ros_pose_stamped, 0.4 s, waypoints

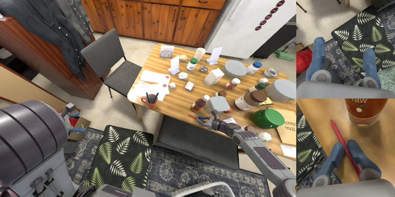R 489 -278 17, 38 64 -67, 86 -50 1, 7. L 260 351 215, 35 -13 -93, -68 -72 -15, 72. Base. Camera 223 15 672, 45 11 -88, 24 -97 0
right_pose: {position: {x: 0.4888, y: -0.2781, z: 0.0172}, orientation: {x: -0.791, y: -0.456, z: -0.356, w: 0.201}}
right_gripper: {position: 0.0070}
left_pose: {position: {x: 0.2599, y: 0.3513, z: 0.2155}, orientation: {x: -0.906, y: 0.377, z: -0.191, w: 0.006}}
left_gripper: {position: 0.0720}
base: {forward: 0.0000, left: 0.0000, turn_left: 0.000}

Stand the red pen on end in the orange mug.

right_pose: {position: {x: 0.4582, y: -0.3115, z: 0.0134}, orientation: {x: -0.896, y: -0.186, z: -0.394, w: 0.082}}
right_gripper: {position: 0.0075}
left_pose: {position: {x: 0.2580, y: 0.3513, z: 0.2153}, orientation: {x: -0.906, y: 0.377, z: -0.190, w: 0.006}}
base: {forward: -0.0001, left: 0.0000, turn_left: 0.000}
